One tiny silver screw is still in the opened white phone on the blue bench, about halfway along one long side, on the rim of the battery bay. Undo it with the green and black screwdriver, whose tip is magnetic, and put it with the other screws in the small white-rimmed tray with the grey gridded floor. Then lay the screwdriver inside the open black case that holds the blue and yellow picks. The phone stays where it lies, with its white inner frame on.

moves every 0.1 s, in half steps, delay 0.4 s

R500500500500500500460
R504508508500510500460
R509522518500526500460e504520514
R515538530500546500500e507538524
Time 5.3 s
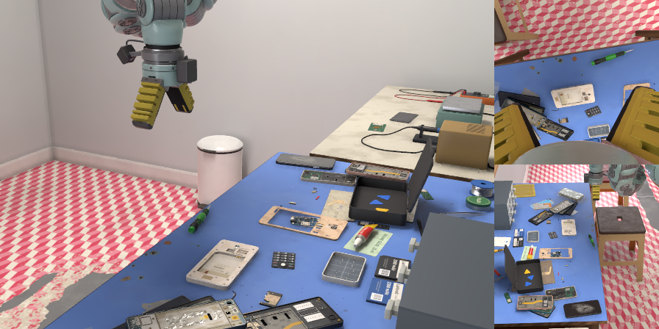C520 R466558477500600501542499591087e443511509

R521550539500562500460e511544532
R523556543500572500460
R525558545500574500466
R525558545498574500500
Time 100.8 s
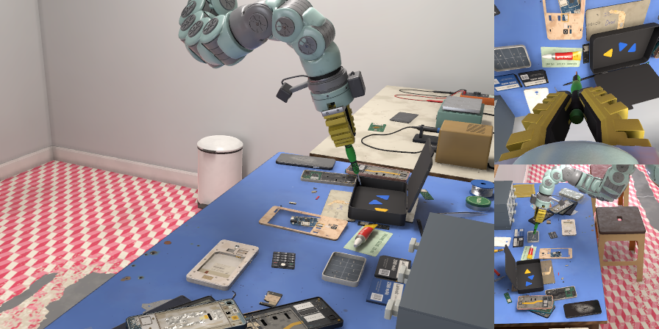C520 R546565487539592510528478593006e491527499

R539490537550556517500e538500501
R541494539549554521500e544494499
R543496537549552525500e548492499
R545496533547550529500
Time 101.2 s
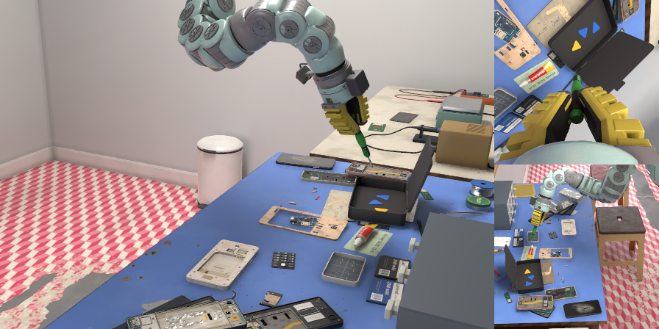C520 R552563497546587520564452560006e492528501

R545496533547550531500
R545496533545550533500
R543498533545550537500
R541498531541544535500
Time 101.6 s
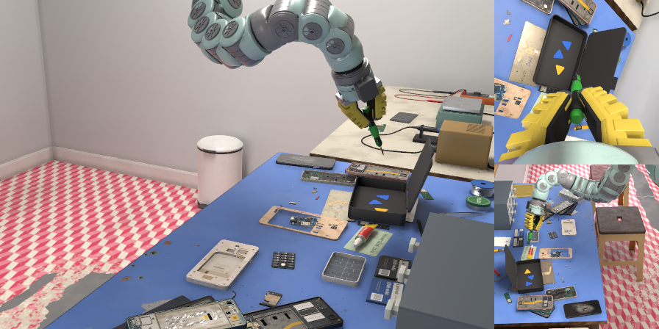C520 R560561505543584534586451511006e501527501

R533500527533536529500
R521500519521526521500
R510500508510512510500
hold
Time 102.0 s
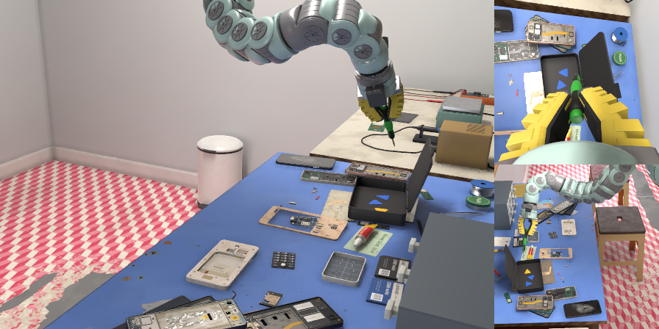C520 R570561512538580547591478465006e514526503

hold
hold
hold
hold
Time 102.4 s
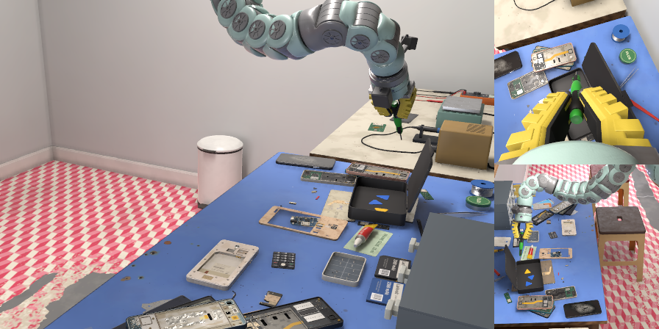C520 R575561516535577554584499446006e520525504

R500508500e500506500
R500522500e498522498
R500538502e500536500
R500548500e500540502
R500544500e498538500
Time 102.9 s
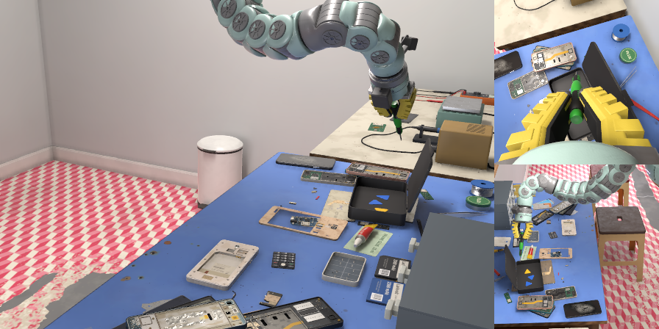C520 R575561516535577554584500446006e520525504

R500534500e498532498
R500530500e498530498
R500532502e498532498
R500530500e498532498
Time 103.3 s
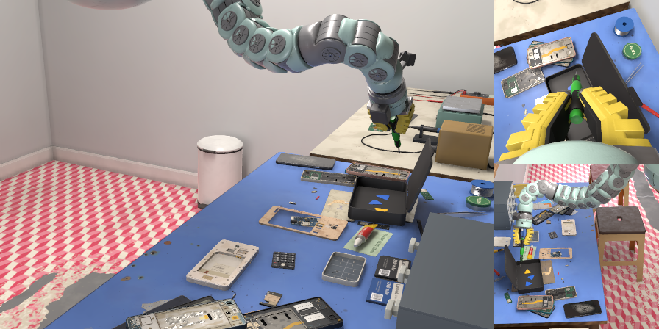C520 R575568516535577554584500446006e521531505

R500530498e500530498
R500534500e500530498
R500532500e498536496
R500518500
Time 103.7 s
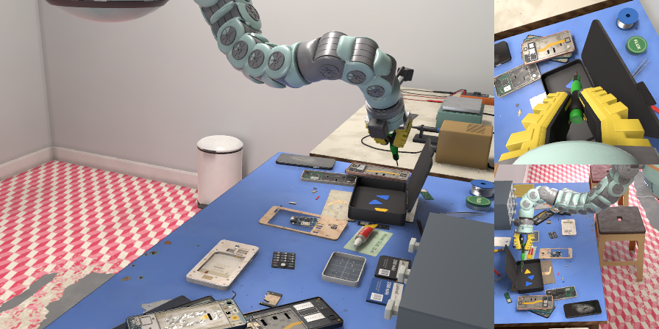C520 R575576516535577554584500446006e520539505

Re500512498
hold
R500502500
hold
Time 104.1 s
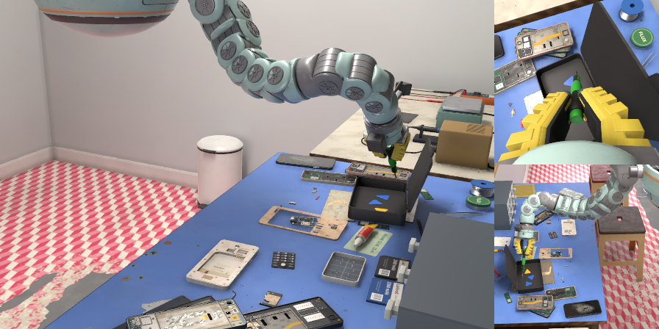C520 R575583516535577554584500446006e520546504

hold
hold
hold
hold
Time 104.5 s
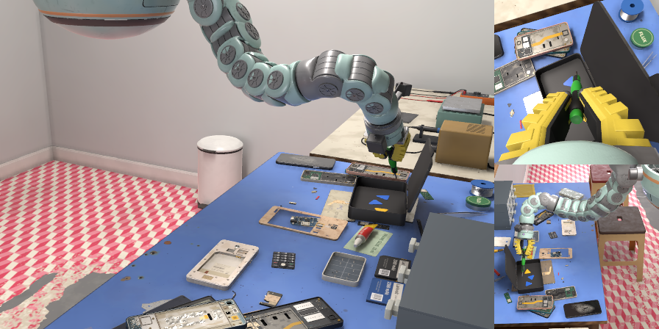C520 R575583516535577554584500446006e520547504

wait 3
R504512506
R510524512
R513536518
R515542518500502500500
R514536514
R506526508
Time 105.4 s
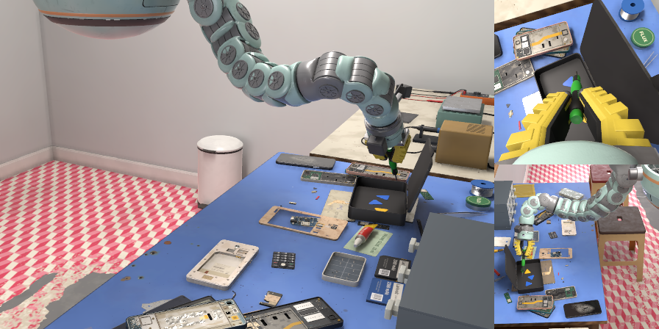C520 R576585517535577554584500446006e521548505

R502518502
R500512498
R498512494
R494516488
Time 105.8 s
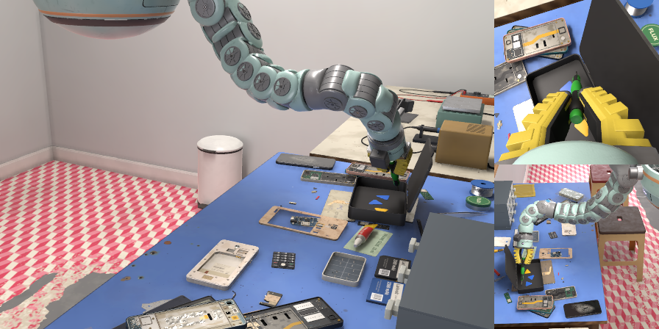C520 R578593520535577554584500446006e523551508

R488524484
R485532480
R485536480
R487538480
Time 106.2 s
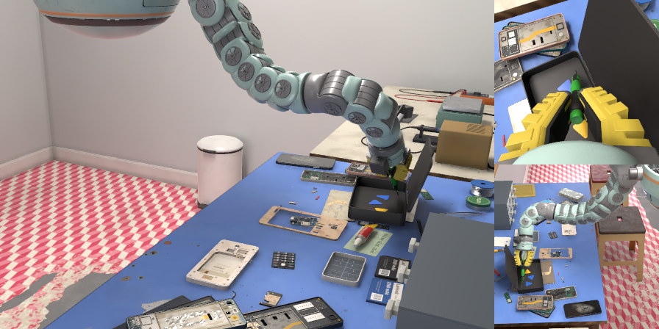C520 R578596520535577554584500446007e524552509

R489538482
R492534486
R494530490498502502500
R494522492498500502517
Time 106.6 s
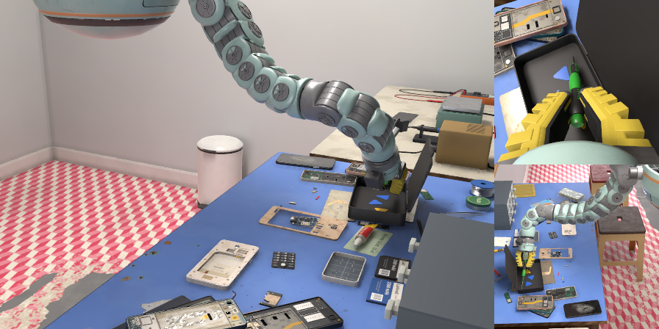C520 R576601516535576555584500446007e523553507

R496514496
hold
hold
hold
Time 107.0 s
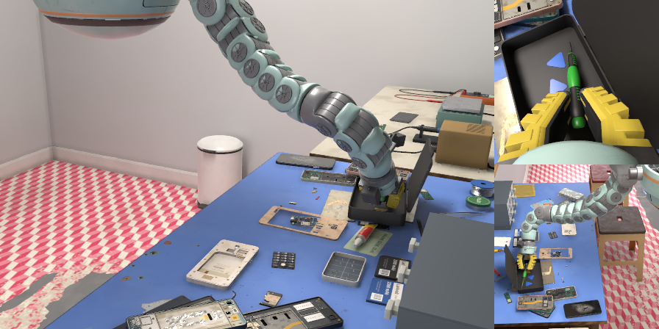C520 R574609513535575555584501445009e524553506

hold
hold
hold
hold
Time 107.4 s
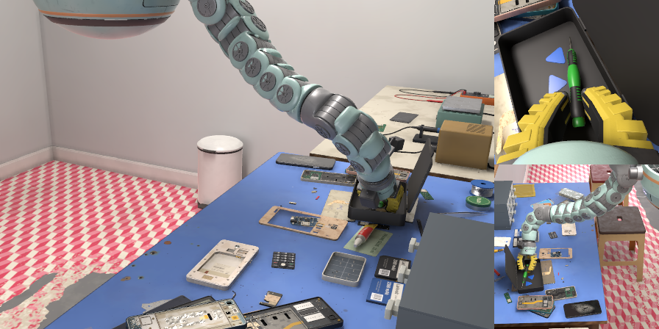C520 R573610513535576555584501446018e525553506

hold
hold
hold
hold
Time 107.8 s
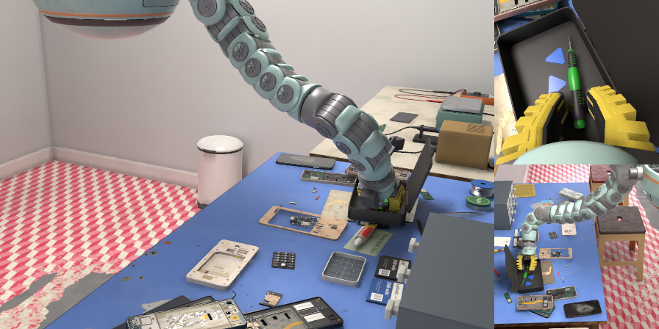C520 R573610513535577554584501446025e525553506

R500494498
R498486498500500500528
R496472496
R494458492
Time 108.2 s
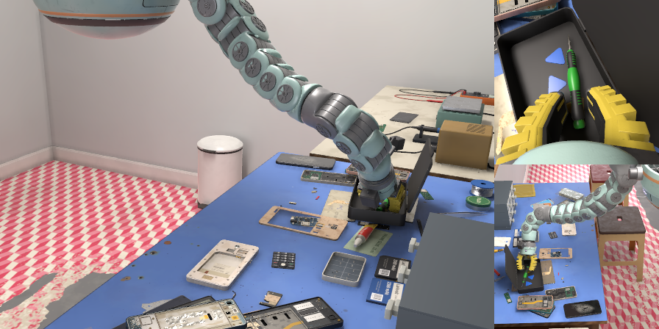C520 R574610513535577554584501446025e525553506

R487438482
R481426471
R479430471
R483444474
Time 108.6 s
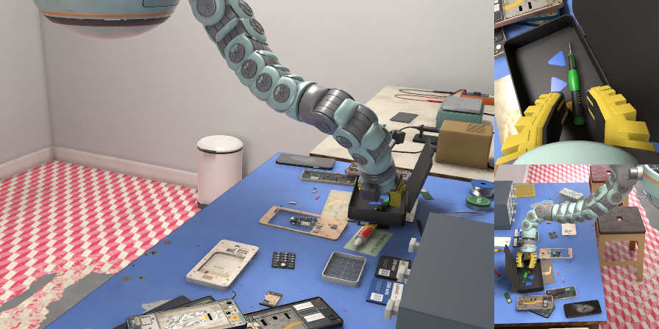C520 R573606512535577554584500446025e523553506

R490470484
hold
hold
hold
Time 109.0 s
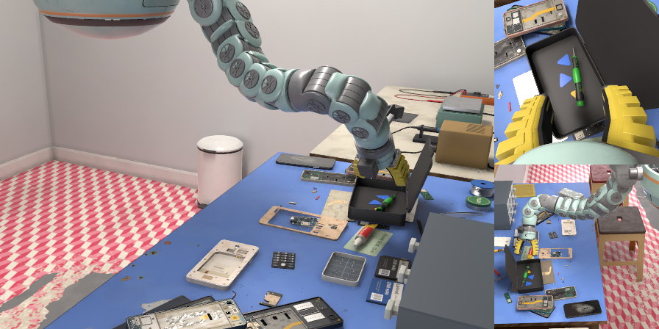C520 R569591507535577554584500445054e518549501

R500498500
hold
hold
hold
hold
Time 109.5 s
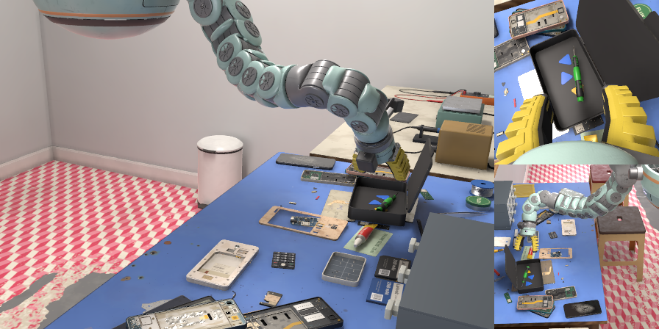C520 R569589506535576554584500446054e517547499

hold
hold
hold
hold
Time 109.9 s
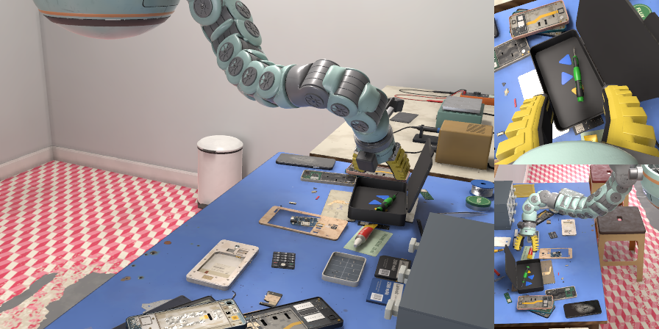C520 R569588506535576554584501446054e517547499

hold
hold
hold
hold
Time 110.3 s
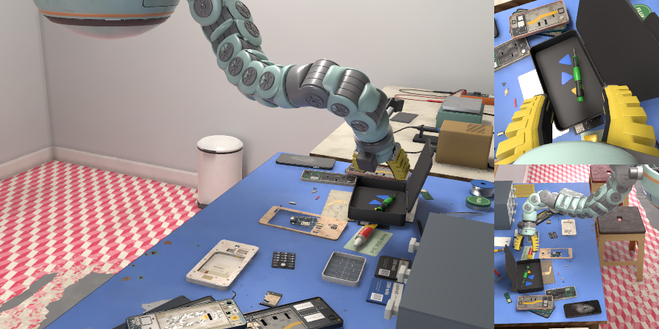C520 R569588506535576554584501446054e517547499

done
